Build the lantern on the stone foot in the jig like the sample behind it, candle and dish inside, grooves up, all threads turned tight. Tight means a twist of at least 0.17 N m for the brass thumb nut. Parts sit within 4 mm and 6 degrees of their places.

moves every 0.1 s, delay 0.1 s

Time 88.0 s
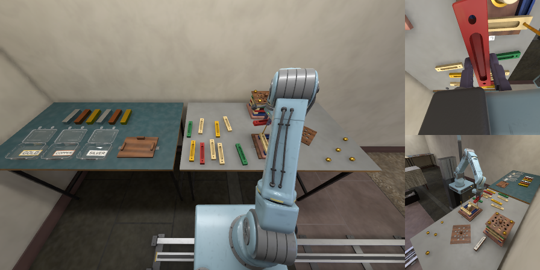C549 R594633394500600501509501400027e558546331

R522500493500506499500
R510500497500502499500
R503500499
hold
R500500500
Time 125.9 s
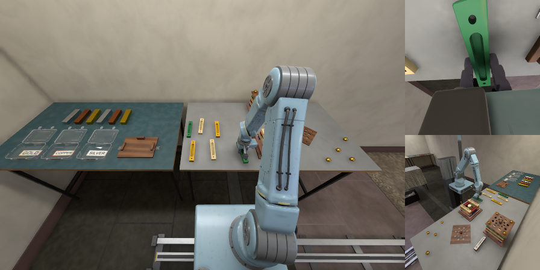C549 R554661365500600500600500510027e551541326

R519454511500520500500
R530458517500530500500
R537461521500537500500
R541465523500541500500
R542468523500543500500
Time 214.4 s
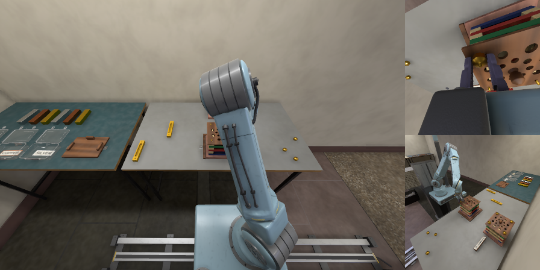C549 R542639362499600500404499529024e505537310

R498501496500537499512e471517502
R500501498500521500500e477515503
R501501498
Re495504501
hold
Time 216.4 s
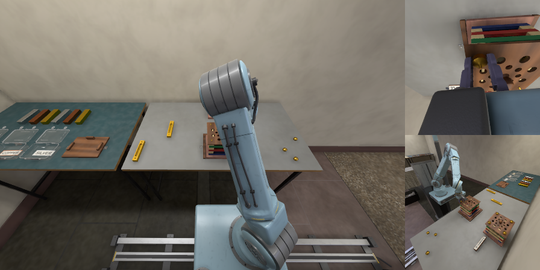C549 R542639364500600500401500485024e509536311

R500500497500530500500
R499500496500543500500
R498500495500549500500
R498501496500546499500
R498501497500536500512
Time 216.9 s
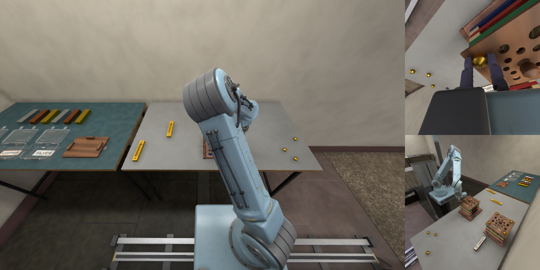C549 R542639362500600500419500559025e498541311

R499501498500520500500
R501500498
R501500498
hold
hold
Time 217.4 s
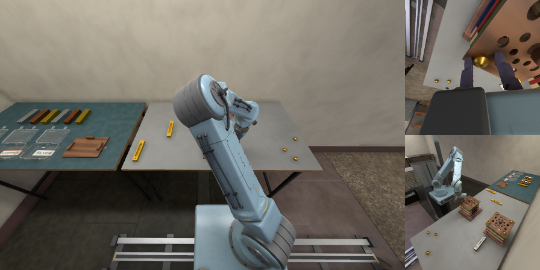C549 R542639361500600500426500568037e495543311

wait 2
R500495500
R500488500e497498495
R501476500500499500500e496496490
R503467501500496500500
R511471502500486500500
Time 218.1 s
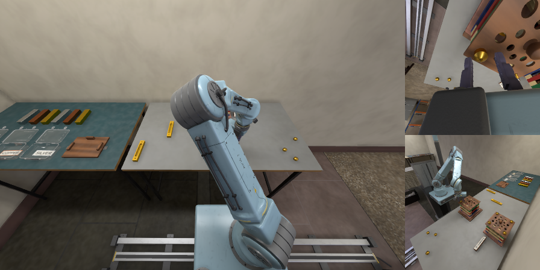C549 R543629361500600500424500566037e495540307

R520484503500476500496
R527501505499466500500
R533511506500457500500
R535516506500454501500
R536517505500453501500
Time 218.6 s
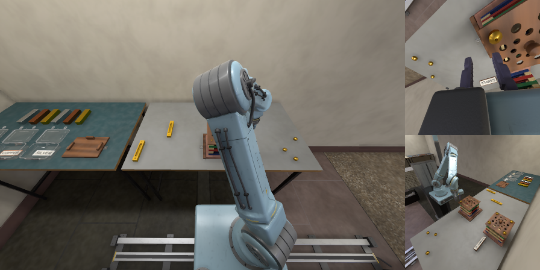C549 R555629363500600500401500514033e513534311

R536518506500453500500
R536518506500453500500
R535517506500453501500
R536517506501453501500
R536518506501453500500
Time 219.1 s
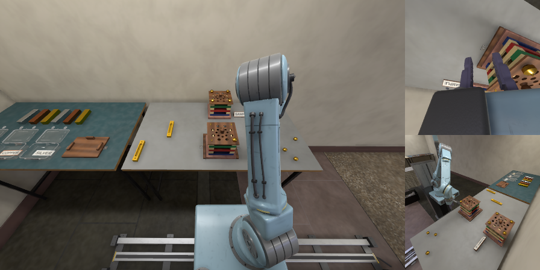C549 R575638366500600499427499432033e536535320

R535518505500453500500
R535517506500453500500
R536517506500454500500
R535518506500454501500
R535518506501453501500
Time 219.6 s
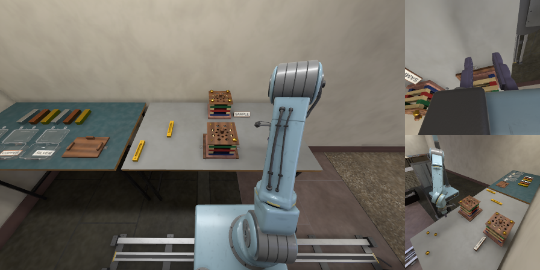C549 R595648370500600500506500400033e558541326

R535517505501453500500
R536517505501453500500
R536518506501454500500
R535517506500457500500
R530515505500466500500
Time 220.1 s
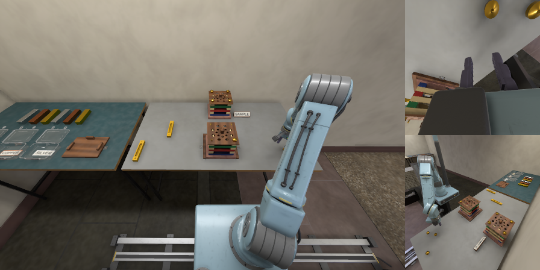C549 R614658373500600500580500440033e580551327

R525513504501477500500
R516508502501488500500
R508503501500495500500
R502501501
hold
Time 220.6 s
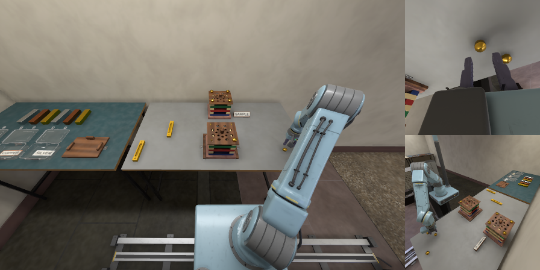C549 R623662374500600500595500468033e588556327

R500500500
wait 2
R500503499
R499508499
R499515499
R499520498
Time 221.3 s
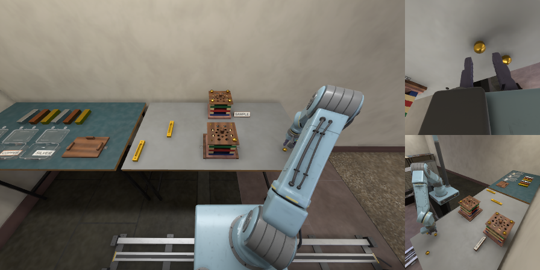C549 R623666374500600500594500467033e588558328

R500520498
R500517499
R500513500
R500508500500501499482
R501503500
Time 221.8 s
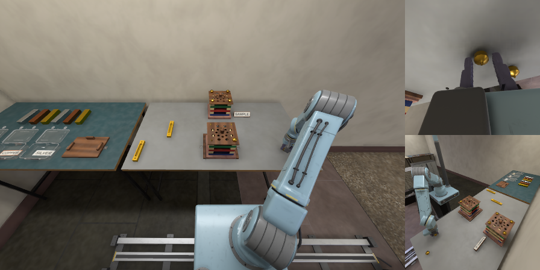C549 R623674374500600500594500467033e590562331

R501501500500500500500
R502500499
hold
R500500500
hold
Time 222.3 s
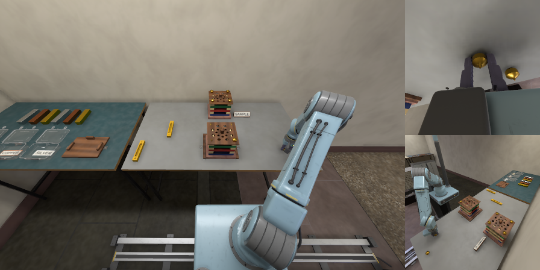C549 R624674374500600500594500467024e591562331

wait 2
R500495500
R500488500
R499473500500499500500
R497462501500497500500
R487459502500488500500
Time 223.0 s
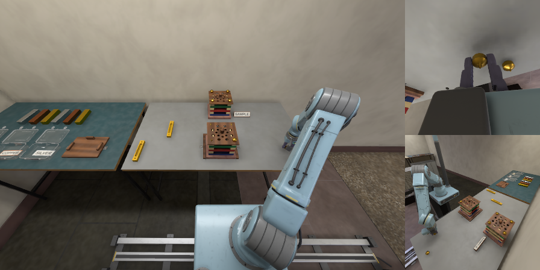C549 R623661374500600500596500470024e588556327

R477464504500478500500
R464472506500467500500
R455480507500458500500
R451485508500455501500
R450486509500453501500
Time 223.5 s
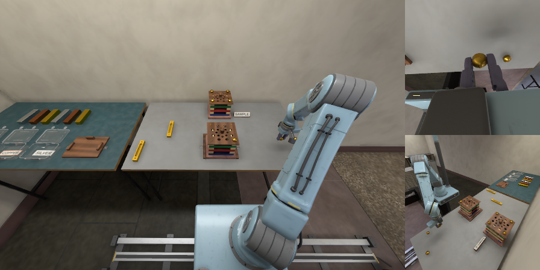C549 R603650377500600500595500532024e579544321

R450486508500453500500
R449485508501453500500
R450485508500454501500
R451486508500454501500
R450486508500453501500
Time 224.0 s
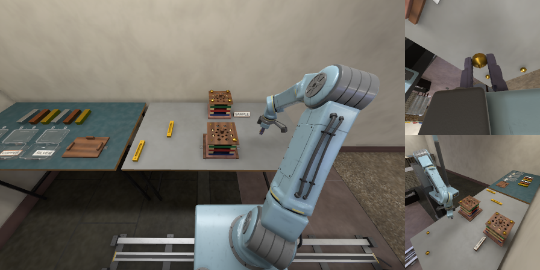C549 R576642381500600500535500594024e572539318

R450485508500453500500
R450485509500453500500
R449487509500453501500
R451489508500454501500
R451491508500454501500
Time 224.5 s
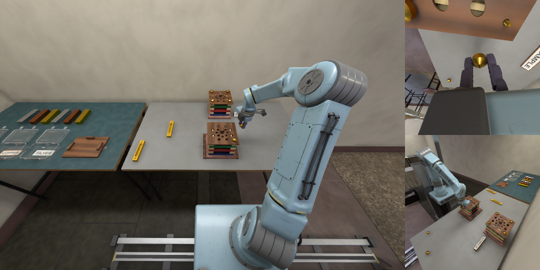C549 R546634386500600500442500582024e566538320

R450494508500454501500
R450497508500454501500
R450499508501454500500
R451500508501458500500
R458500507500468500500
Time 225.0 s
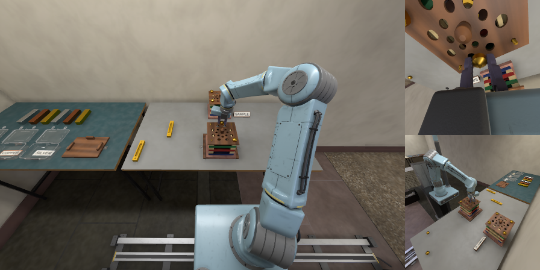C549 R519633390500600500401500514024e559544328

R467500506500478501500
R480499503500489501500
R490499501500496500500
R497500501
hold
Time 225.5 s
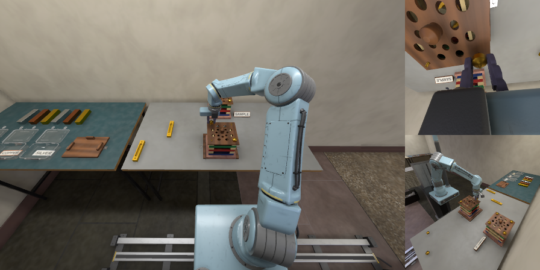C549 R511633391500600500400500499024e554546332

R500500500
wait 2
R500501504
R500502507500501500500
R500504507
R501505505
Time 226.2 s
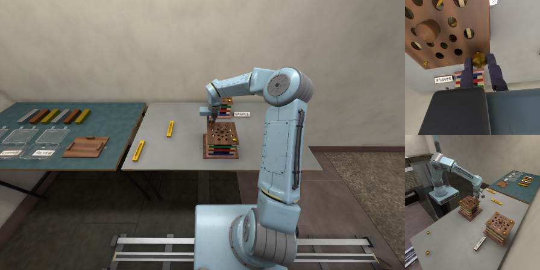C549 R511634393500600500400500500024e554548333

R501506502
R500506500
R500504500
R500504500
hold
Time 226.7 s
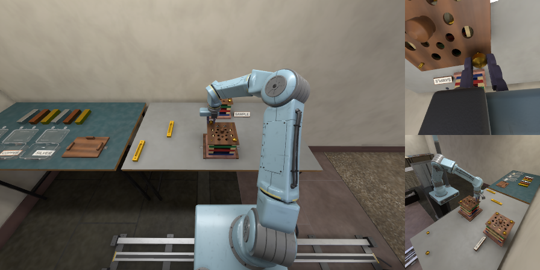C549 R511636394500600500400500499024e554549335

R500501500
hold
hold
R500502500
R500504500500502500500
R500504499500514500500
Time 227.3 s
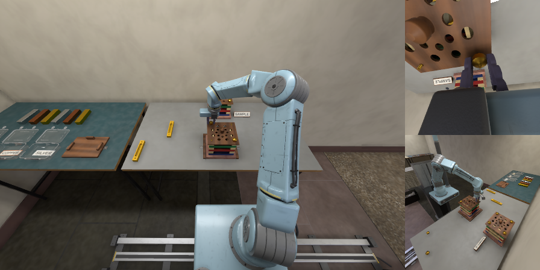C549 R511637394500600500400500500024e554550335

R499501497500529500500
R499501496500541500500
R498501495500549500500
R497501496500553500500
R496501496499553500500
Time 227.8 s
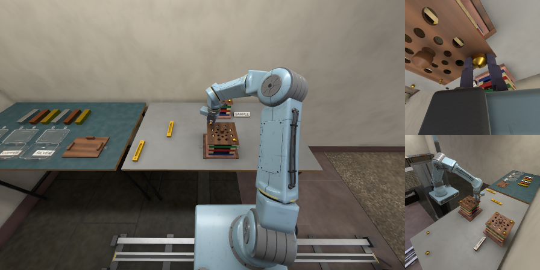C549 R511638392500600500422500562024e548546332

R496501497499553499500
R495501498500554499500
R495501499500555499500
R495500500499555500500
R495500501499556500500e484499498
